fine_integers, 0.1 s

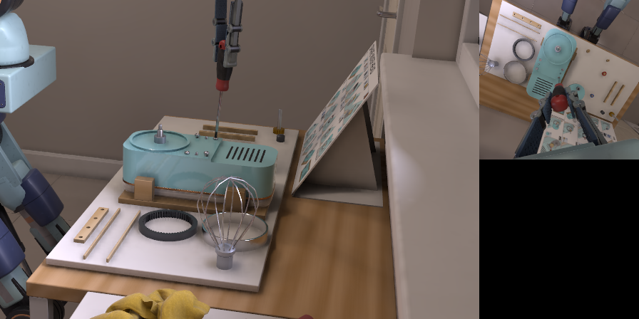R 510 -34 1022, -2 1 -100, -60 80 2, 31. Base. Camera 685 -1514 1366, -8 93 -35, 99 11 6
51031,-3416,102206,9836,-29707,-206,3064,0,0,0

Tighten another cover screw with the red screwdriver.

51117,-3561,101806,6345,-30617,-91,2160,0,3,1
